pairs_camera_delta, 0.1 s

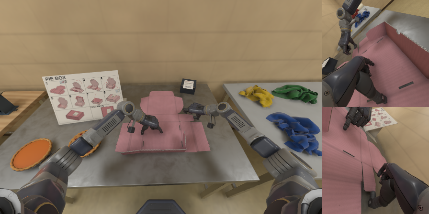R 196 57 795, -14 41 90, -87 -48 8, 31, tips 16 15 108, 16 78 107, 6 44 75, -10 40 66, -22 39 60. L -50 153 696, 1 70 71, -100 7 -5, 71, tips 15 13 122, 15 -103 125, 6 -44 74, -10 -40 66, -22 -39 60. Base. Head 0 45. Camera 613, 0 -71 -71

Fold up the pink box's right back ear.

R: position x=-5 y=-6 z=-7 rotation rx=+1.4 ry=-2.5 rz=+2.5 grip=-3 thumb thumb_x=+2 thumb_y=+2 thumb_z=-1 index index_x=+0 index_y=+0 index_z=+0 middle middle_x=+0 middle_y=+0 middle_z=+0 little little_x=+0 little_y=+0 little_z=+0 | L: position x=-1 y=+10 z=+7 rotation rx=-0.5 ry=-0.1 rz=+0.7 grip=-15 thumb thumb_x=-1 thumb_y=-5 thumb_z=+1 index index_x=+3 index_y=+11 index_z=+3 middle middle_x=+0 middle_y=+0 middle_z=+1 ring ring_x=+0 ring_y=+0 ring_z=+0 little little_x=+0 little_y=+0 little_z=+0 | base forward=+0 left=+0 turn_left=+0.0
